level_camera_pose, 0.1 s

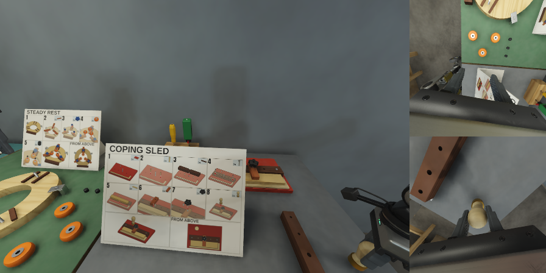R 401 415 155, 0 100 0, 68 0 74, 36. L -427 159 205, 0 100 0, 22 0 98, 58. Base. Head -17 29. Camera 483, 0 48 88, 100 0 0
R600604289500600500568500574036 L393540301500600500522500598058 B500500500 E500500

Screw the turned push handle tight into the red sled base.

R600595292500600500559500581026 E501500
